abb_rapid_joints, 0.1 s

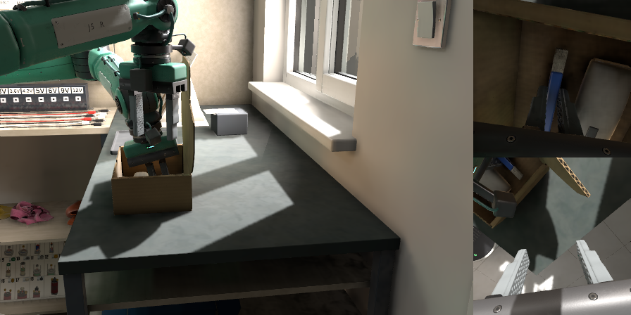R joints 110 48 -95 87 103 -100 -16, 632 -315 196, 0 1 -100, 83 -56 -1, 60. L joints 96 -4 -101 70 87 -78 -14, 645 -146 23, 23 0 -97, -97 -1 -23, 14. Torso joints 481. Base. Camera 635 -1148 394, 17 94 -29, 99 -17 1
T_ROB_R: MoveAbsJ [110.2,47.8,-95.2,87.4,103.3,-100.0,-15.6], vmax, fine, tool0;
T_ROB_R: g_MoveTo 60.4;
T_ROB_L: MoveAbsJ [96.3,-4.4,-101.1,69.8,86.7,-77.7,-14.3], vmax, fine, tool0;
T_ROB_L: g_MoveTo 13.6;
Set_torso [481.0];
Set_base [0.0,0.0,0.0];

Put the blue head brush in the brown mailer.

T_ROB_L: MoveAbsJ [95.8,-4.2,-101.1,69.7,86.5,-77.1,-14.5], vmax, fine, tool0;
T_ROB_L: g_MoveTo 28.6;
Set_base [-0.1,0.0,0.0];
